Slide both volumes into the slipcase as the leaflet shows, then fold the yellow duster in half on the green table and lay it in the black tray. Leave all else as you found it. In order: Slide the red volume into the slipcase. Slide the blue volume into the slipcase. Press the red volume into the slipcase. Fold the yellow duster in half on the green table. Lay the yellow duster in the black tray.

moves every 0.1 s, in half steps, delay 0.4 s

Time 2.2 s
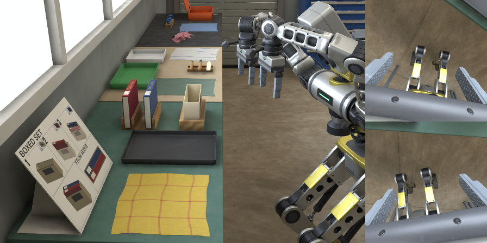C524 R558647688500600500478500598110e589606751 L569634617500600500478500598110e628596578

hold
R500498500 L500498500
R500490500e500490500 L500490500e500490500
R500478500e500478500 L500478500e500478500
R500470500e500468500 L500470500e500468500
R500462500e500462500 L500462500e500462500
R500454500e501458499 L500454500e499458501
R500448500e500456497 L500448500e500458503
R500454500e499458499 L500454500e500458503
R500458500e500458500 L500456500e500458500
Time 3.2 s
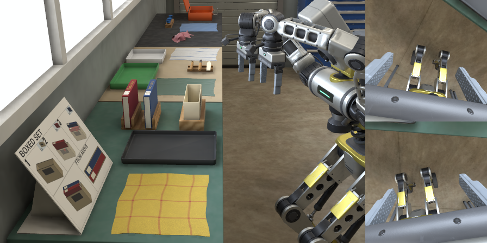C524 R558643688500600500478500598110e589602751 L569630617500600500478500598110e628591578

R500458500e500458500 L500458500e500458500
R500458500e500458500 L500458500e500458500
R500462500e500460500 L500462500e500460500
R500462500e500460500 L500462500e500460500
R500460500e500460500 L500462500e500460500
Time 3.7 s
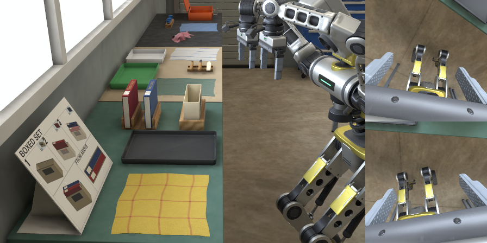C524 R558630688500600500478500598110e589590751 L569617617500600500478500598110e627580579

R500458500e500460500 L500458500e500460500
R500462500e500460500 L500460500e500460500
R500462500e500460500 L500460500e500460500
R500460500e500460500 L500460500e500460500
R500460500e500460500 L500462500e499460499
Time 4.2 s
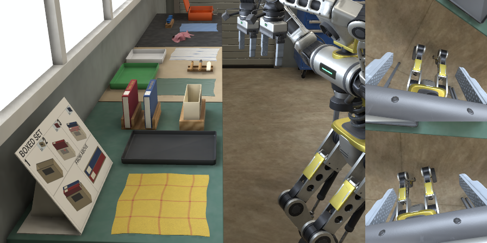C524 R558619688500600500478500598110e589579751 L569606617500600500478500598110e628568579

R500460500e500460500 L500462500e500460500
R500462500e500462500 L500462500e500460500
R500462500e500462500 L500460500e500460500
R500460500e500460500 L500460500e500460500
R500462500e500460500 L500462500e500460500
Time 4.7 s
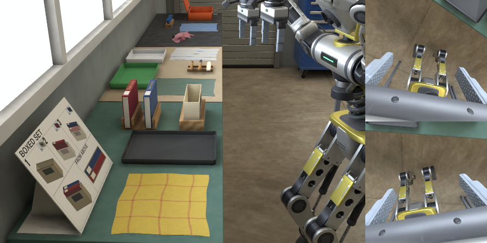C524 R558607688500600500478500598110e589568751 L569595617500600500478500598110e627557579

R500462500e500460500 L500464500e499460499
R500468500e499462501 L500466500e500460497
R500476500e497468503 L500476500e502466496
R500486500e499482501 L500486500e500480497
hold
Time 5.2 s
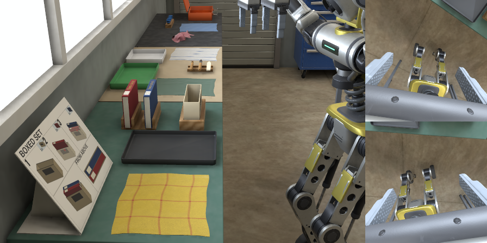C524 R558597688500600500478500598110e589557751 L569584617500600500478500598110e627546579

hold
hold
B503500507
B509500523
B516501540
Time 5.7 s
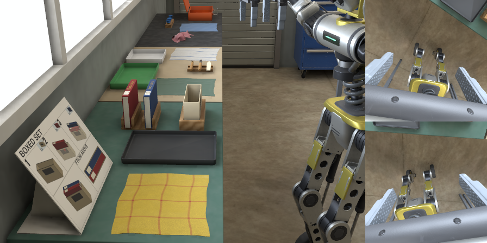C524 R558591688500600500478500598110e589550751 L569578617500600500478500598110e628539578

L497502494 B522501553
R499500496 B525501561
R500500497 B525501562
B522501556
B517501544
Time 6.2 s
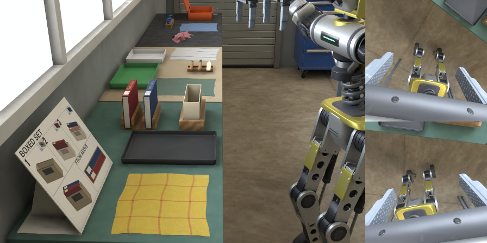C524 R553591680500600500472500596110e580550746 L569578611500600500472500596110e630539576

B511501528
L501498504 B506500511
R501498504 B509500502
B522500503
B538500506
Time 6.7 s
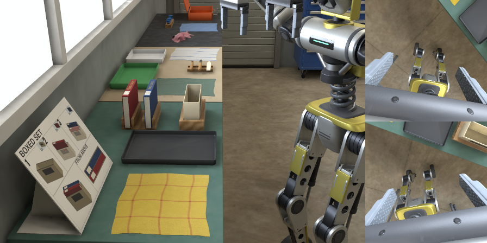C524 R541591653500600500452500588110e553550723 L571579589500600500452500588110e638540568

R492504494 B550500509
B556501510
B557501510
B553500509
L500500500 B544500508
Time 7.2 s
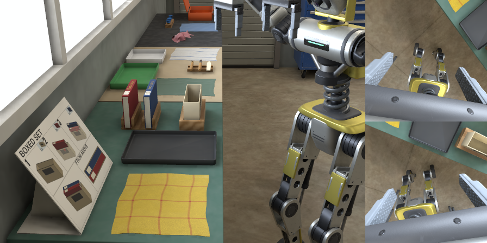C524 R533591646500600500449500586110e542550716 L565578582499600500450500586110e632539563

B532500506
B517500503
B508500496
B514500482
B528499464
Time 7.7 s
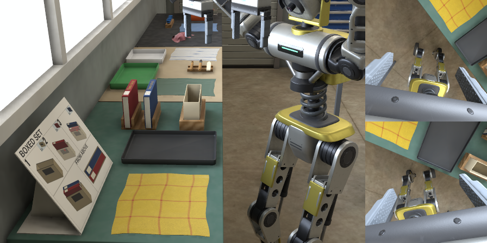C524 R507591627500600500446500584110e515550698 L541579564500600500446500584110e610539548

L489504497 B542498450
R490504498 B548498443
B547498444
B539499454
B525499470
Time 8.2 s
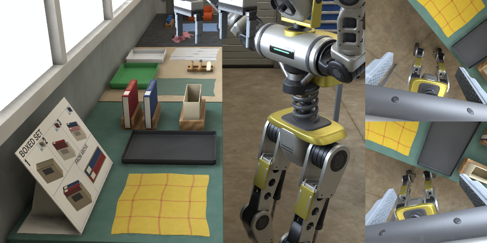C524 R499590627499600500451500587110e509550697 L530578563499600500451500587110e597539542

hold
R507498499 L508496500
hold
L501500499
hold
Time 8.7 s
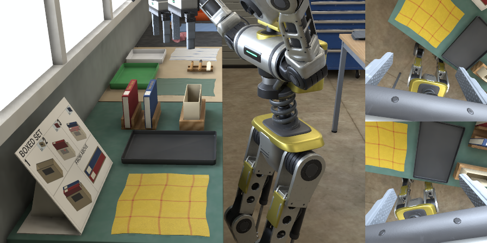C524 R477591636500600500467500595110e502550703 L496579567500600500467500595110e559539535

hold
hold
hold
hold
R492510512500508500460
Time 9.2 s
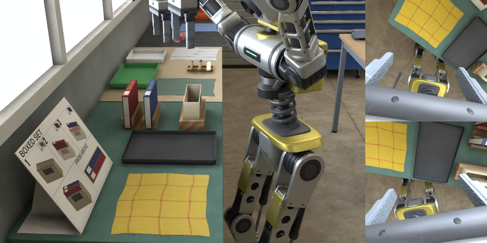C524 R478591636500600500467500595110e502550703 L497578567500600500467500595110e560539535

R485518525500518500460
R479528536500528500460
R474534543500534500485
R471536548500536500500
R472536550500536500500e508520536
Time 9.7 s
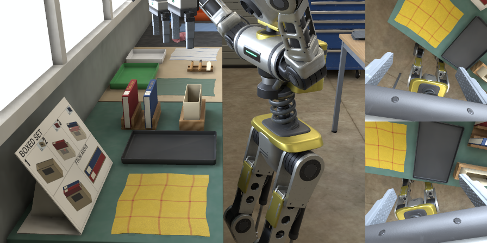C524 R478592637500600500470500595099e502550703 L497578567500600500467500595110e560539535

R471538548500538500500e505524536
R471536548500538500500e497536535
R471538548500536500500e496540534
R471538548500536500500
R472536547500536500500
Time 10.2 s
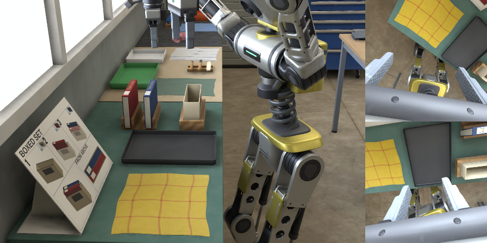C524 R471601649500600500500500600055e503556713 L497578567500600500467500595110e560540535

R472536547501536501500e499540528
R471536548501536501500
R471538548500536500500
R471536548500536500500
R471536548500538500500e502536520
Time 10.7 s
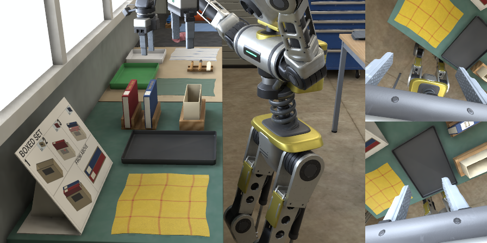C524 R463611662500600499535501594055e503566722 L497578567500600500467500595110e560540535

R471536548500538500500
R471538548500536500500
R472536547501536501500
R472536547501536501500e504530513
R471538548500536500500
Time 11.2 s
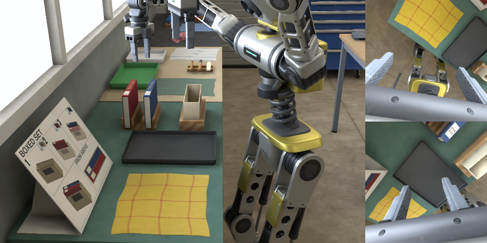C524 R456621676500600499566500575055e504576729 L497578567500600500467500595110e560539535

R471538548500536500500
R471536548500536500500
R472536547500536500500e500524506
R472538547500536500500
R471536548500536500500
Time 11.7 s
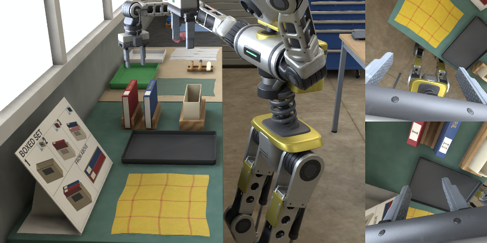C524 R448632689500600500588500548055e505584733 L497578567500600500467500595110e560540535

R470534547501536501500
R473534544501534501500
R480528535500528500500
R486518523500518500500
R492508512501508501500
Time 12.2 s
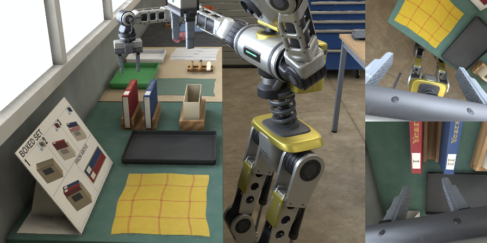C524 R440642703500600499599500515055e505589734 L497578567500600500467500595110e560540535

hold
R500500500500500500500
hold
R500504500
R501516513
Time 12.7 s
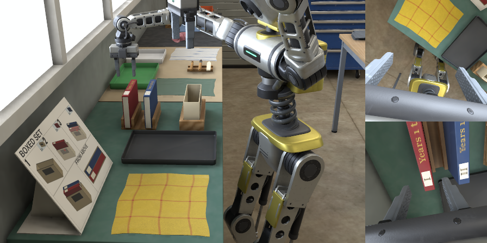C524 R436648711500600500600500493055e504590733 L497578567500600500467500595110e560540535

R503532527
R504550543
R502562552500502500500
R502564547
R501560534
R501548518e496520501
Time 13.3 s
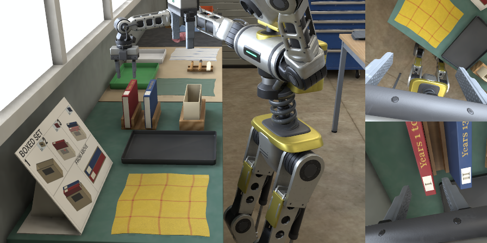C524 R436652714500600500600500493055e505592734 L497578567500600500467500595110e560540535

R500536506
R501520501
hold
hold
hold
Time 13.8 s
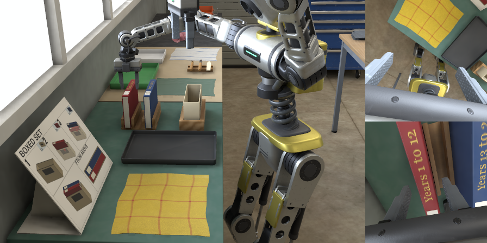C524 R437668724500600500600500492055e506597735 L497578567500600500467500595110e560540535

R500500500500500500460
R500500500500500500460
R500500500500500500463
hold
R500496500
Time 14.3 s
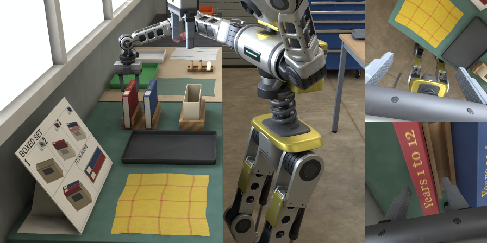C524 R437671724500600500600500492052e506598735 L497578567500600500467500595110e560539535

R500474500
R499446499
R497414497
R500392497
R500386500
R500390500
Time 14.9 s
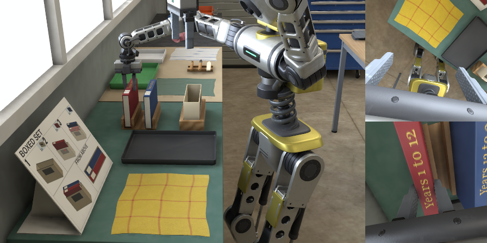C524 R437668725500600500600500492028e506598735 L497578567500600500467500595110e560540535

R503392497
R514398498
R550432495501500501500
R587472494
R605492496501500499500
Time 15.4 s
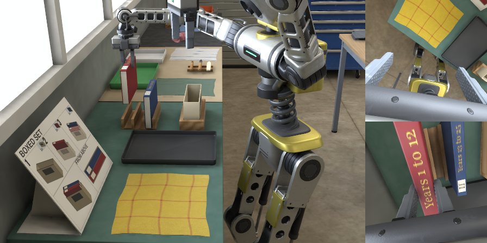C524 R437640724501600500600499492028e508593736 L497578567500600500467500595110e560539535

R602496496
R584498494501500499500
R564500493
R555500495e540514515
R560498497e547502516
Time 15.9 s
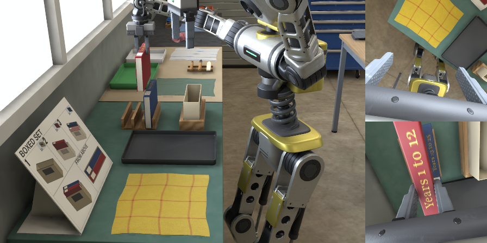C524 R456628723500600502600500492028e518597742 L497578567500600500467500595110e560540535

R579496495501500499500e564500517
R598496494503500500500e581500515
R605496493e597492511
R605498493e602486505
R604504495501500499500e611478496
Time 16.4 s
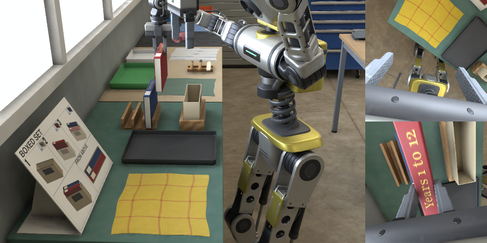C524 R474629722500600502600500492028e532604747 L497578567500600500467500595110e560539535

R592512494e614472485
R558522496e581468482
R524528497e544470486
R504518499
hold
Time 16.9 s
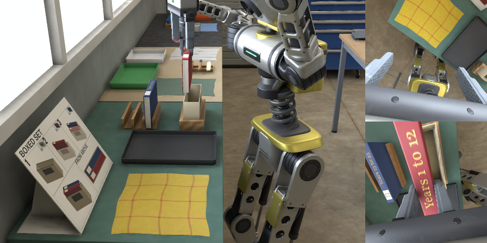C524 R502630720500600504600500492028e559601748 L497578567500600500467500595110e560540535

hold
hold
R499510496503500500500e501484499
R499522493e509476498
R503528494499500501500e513484493
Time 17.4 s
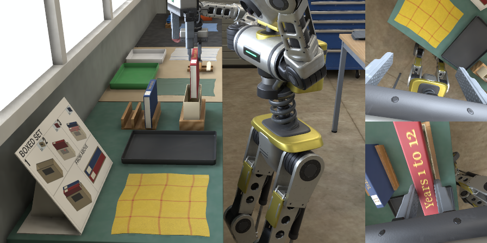C524 R508635719501600504600500492028e572596745 L497578567500600500467500595110e560540535

R504530499496500501500e517498495
R506536503494500500500e519506497
R505544506494500500500
R505560506497500500500
R504574502
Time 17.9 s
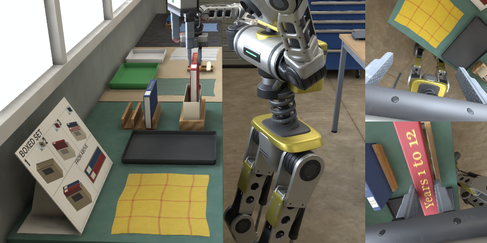C524 R508641718500600504600500492028e574593744 L497578567500600500467500595110e560540535

R504576499
R503570500e488506505
R503552500e484512504
R500532500
R500514500
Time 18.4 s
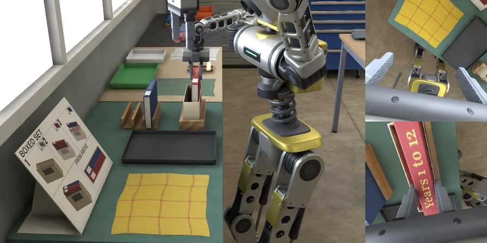C524 R509659719499600501600501493028e577593743 L497578567500600500467500595110e560539535

hold
R501500499
hold
R501504499500500500527
hold
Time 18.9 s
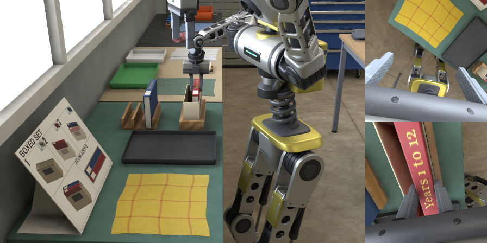C524 R509670719500600501600500493028e574595744 L497578567500600500467500595110e560539535

hold
hold
R500496500
R500476500
R499450499
R490426498e503496497
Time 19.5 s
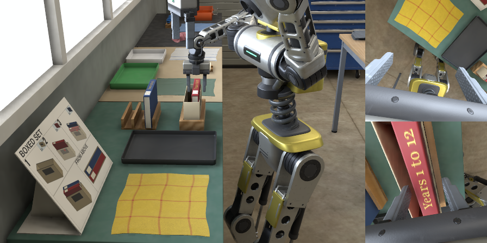C524 R509670719499600501600501493055e574595744 L497578567500600500467500595110e560540535

R476416495e483502505
R447436489e437508517
R419462482e400506524
R402482479499500499500e379506519
R398492477e379514510
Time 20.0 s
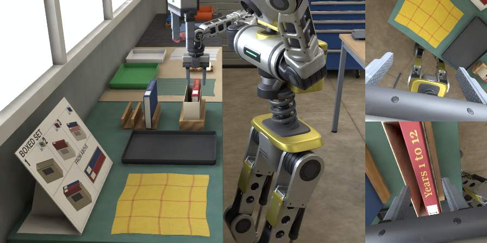C524 R508660719499600501600501493055e575593744 L497578567500600500467500595110e560540535

R399494476
R399494476
R401496477
R406496480
R427496485
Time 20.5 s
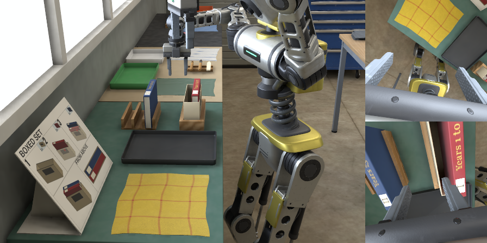C524 R487650715501600500600499493055e550596749 L497578567500600500467500595110e560539535

R450498489
R476498495
R493500498500498500500
hold
hold
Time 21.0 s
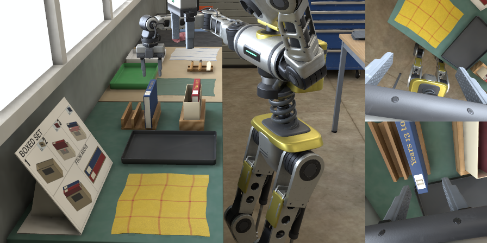C524 R461648709501600500600499493055e524599745 L497578567500600500467500595110e560539535

R502514514
R501528531
R502542547499502501500
R502554555
R502558550
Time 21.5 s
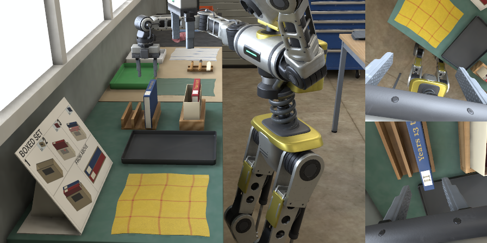C524 R458648709501600500600499493055e521600743 L497578567500600500467500595110e560539535

R501554537501500501500
R501544518
R501534507
R500518500
hold
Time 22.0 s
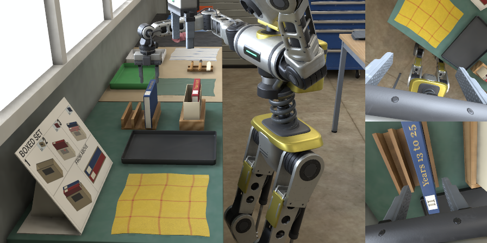C524 R459661720500600499600500493055e526599745 L497578567500600500467500595110e560539535

R500500500
hold
R500500500500500500460
R500500500500500500460
R500500500500500500460
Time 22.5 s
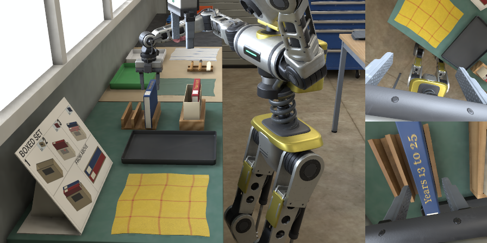C524 R459668723500600500600500493055e526599745 L497578567500600500467500595110e560539535

R501500499500500500490
R501496499500500500490
R500476500500500500490
R499448499
R499416499
R500394500
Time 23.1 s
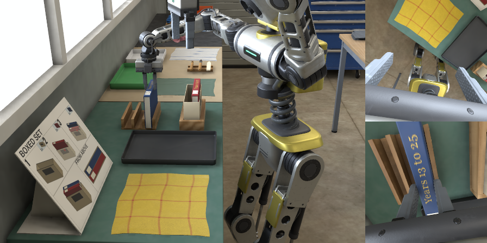C524 R459668723499600500600501493028e526599745 L497578567500600500467500595110e560539535

R500390500
R506394497
R521398497e499502501
R541406498e510504505
R565426497503500500500
